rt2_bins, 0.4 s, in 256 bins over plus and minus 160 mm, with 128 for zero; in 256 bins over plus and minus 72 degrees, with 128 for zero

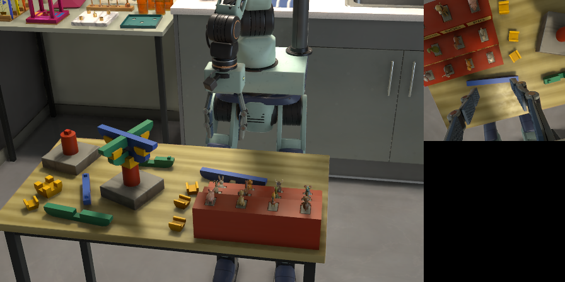R 478 -22 177, 1 0 -100, -2 -100 0, 70. Base. Camera 1847 224 927, -85 -18 -49, -19 98 -3

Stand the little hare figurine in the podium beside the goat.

0 112 129 141 128 128 128 125 128 128 128
